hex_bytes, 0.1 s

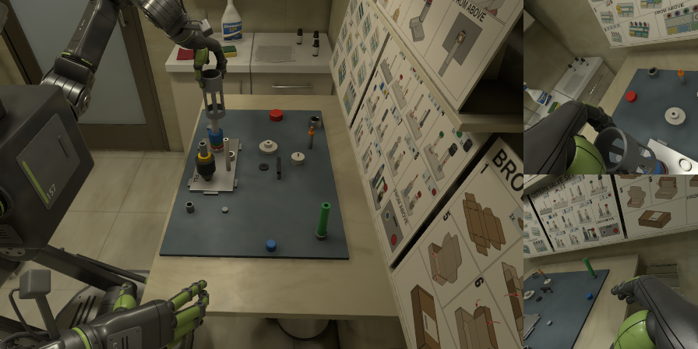R -156 493 280, 1 57 82, 100 1 -2, 96, tips 15 -12 123, 21 106 124, 4 106 125, -13 107 122, -28 104 102. L -136 414 844, 1 100 0, -57 1 -82, 50, tips 15 -13 124, 24 -78 125, 6 -78 125, -11 -43 55, -22 -42 51. Base. Camera 674, 0 67 74, 100 0 0

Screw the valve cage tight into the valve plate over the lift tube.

8008008008008008000008008008008008008008008008008008008008008008007F08028C98018017DAA0F800800800800800800800800800800800800800800800800800800
